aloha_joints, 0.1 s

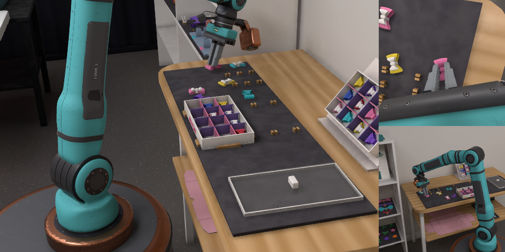R joints -58 9 108 4 85 9, 353 489 42, -25 -27 -93, -74 68 0, 12. Camera 676 -1183 658, -22 87 -45, 97 22 -5
[-1.006, 0.159, 1.882, 0.066, 1.475, 0.159, 0.11]

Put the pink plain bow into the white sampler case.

[-1.000, 0.131, 1.851, 0.058, 1.536, 0.141, 0.09]
